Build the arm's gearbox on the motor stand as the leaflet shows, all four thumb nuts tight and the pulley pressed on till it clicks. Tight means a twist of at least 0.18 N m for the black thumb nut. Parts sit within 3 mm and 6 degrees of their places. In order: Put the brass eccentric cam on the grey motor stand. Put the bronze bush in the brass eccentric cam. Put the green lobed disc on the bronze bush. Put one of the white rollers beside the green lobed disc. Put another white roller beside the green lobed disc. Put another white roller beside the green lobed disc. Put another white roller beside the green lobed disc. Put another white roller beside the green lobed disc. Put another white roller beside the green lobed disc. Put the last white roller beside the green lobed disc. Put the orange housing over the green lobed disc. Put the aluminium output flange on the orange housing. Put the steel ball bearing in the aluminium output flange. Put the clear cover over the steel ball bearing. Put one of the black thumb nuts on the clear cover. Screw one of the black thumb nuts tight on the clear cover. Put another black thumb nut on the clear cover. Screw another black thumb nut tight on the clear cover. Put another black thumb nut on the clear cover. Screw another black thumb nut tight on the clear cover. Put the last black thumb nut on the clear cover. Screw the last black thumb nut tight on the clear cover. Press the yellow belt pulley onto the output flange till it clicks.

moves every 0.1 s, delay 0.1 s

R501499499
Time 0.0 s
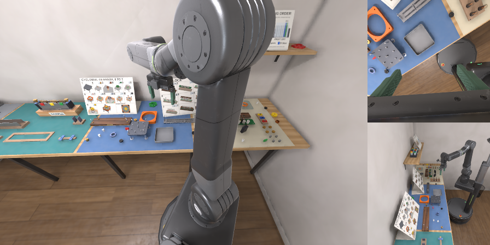C545 R478593380500600500590500456110e518510300 E527545

E510499
E534497
E568494
E600491
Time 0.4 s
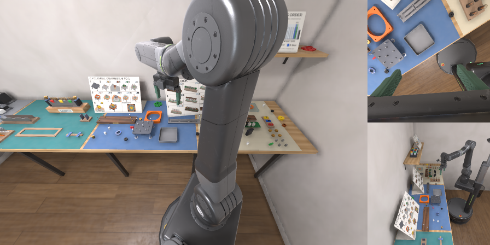C546 R481595378500600500587500451110e516512295 E534545

E619489
R501500499 E622488
E608490
E578493
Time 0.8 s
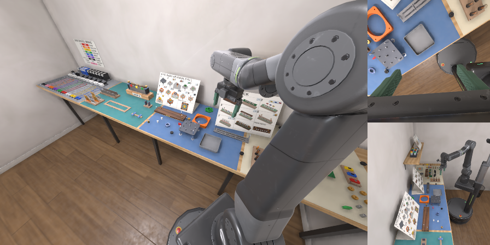C543 R550591373500600500556500417110e545509284 E560542

hold
hold
hold
hold
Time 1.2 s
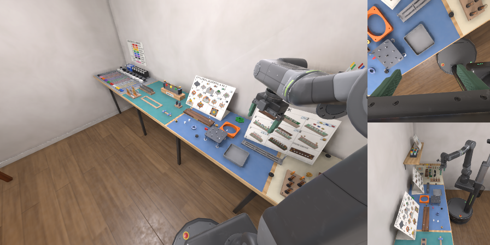C542 R586590355500600500532500405110e557508270 E571541

hold
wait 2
B501502503
B504509512
B509519527
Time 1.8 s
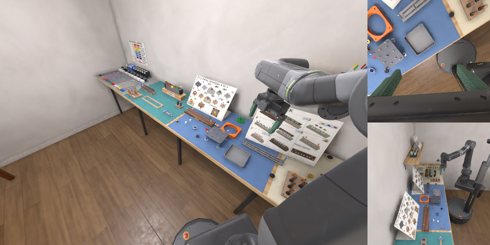C542 R585590355500600501533501406110e557508271 E572541

B515530541
B519539553
B521546562
B522551568
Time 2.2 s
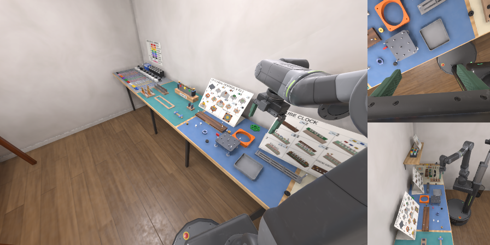C541 R583594361500600500536501407110e557511275 E572541

B522553571
B522552571
B522549567
B520544560
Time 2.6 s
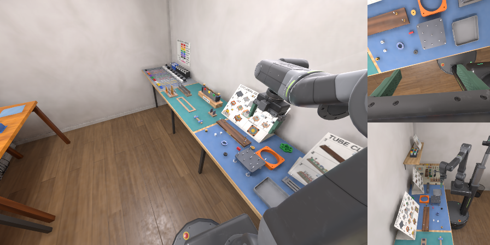C542 R585597359500600500536500407110e560514273 E572541

B516536550
B512527537
B508516523
hold
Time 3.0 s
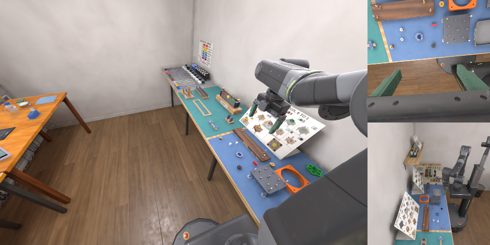C541 R587592358500600500532500405110e558509273 E572541

hold
hold
hold
hold
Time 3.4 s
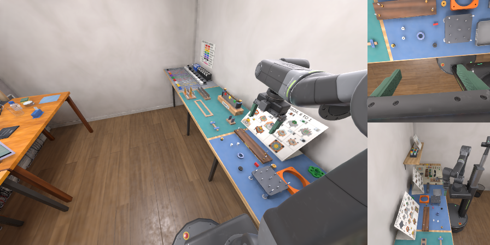C541 R589592356500600500530500405110e558509272 E572541

hold
hold
E498500
E484500
E458500
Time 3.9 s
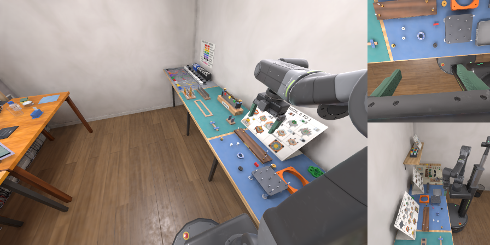C541 R588592356500600500530500405110e558509272 E571541

E426500
E395500
E370500
E354500
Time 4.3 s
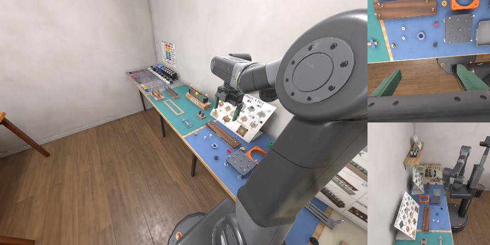C541 R551595374500600500556500417110e545512284 E548541

E346500
E348500
E360500
E382500
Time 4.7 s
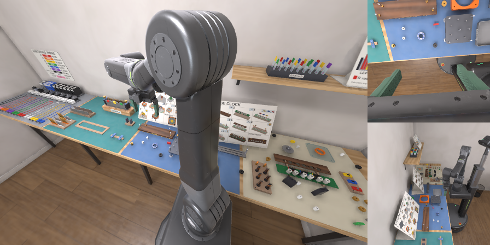C541 R453594376500600500595500467110e502511301 E510541

E411500
E445500
hold
hold
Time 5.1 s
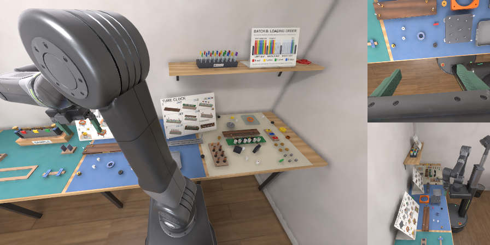C541 R396595342500600500599500511110e473512295 E492541

hold
hold
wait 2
R500501500500498500460
R498504499500495500460
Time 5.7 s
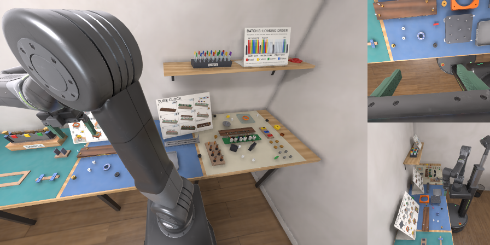C541 R393595338500600500599500516110e471512294 E491541

R495506499500491500460
R494508500500489500500
R493510500500486500460
R492512499500484500461
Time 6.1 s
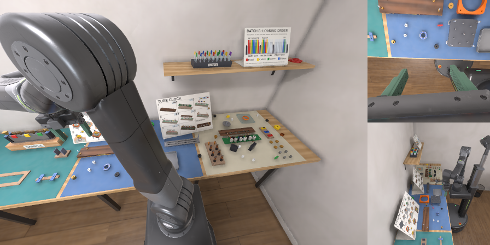C541 R390599338500600500595500532070e467513295 E491541

R491514499500483501500
R491514499500483501500
R491515499500483500500
R490515499500482500500
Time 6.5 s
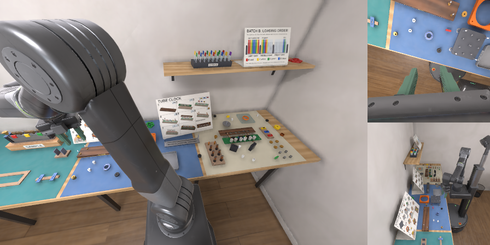C541 R385605337500600500583500556044e462515297 E491541

R490514498500482500500
R490513498500483500500
R490513498500483501500
R490514498500483501500
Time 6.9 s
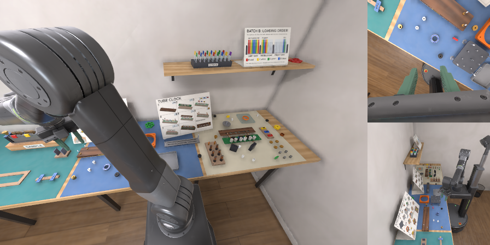C541 R380612337500600500565500576044e456517298 E491541

R490514499500483500500
R490514499500483500500
R490513499500482500500
R490512498500482500500
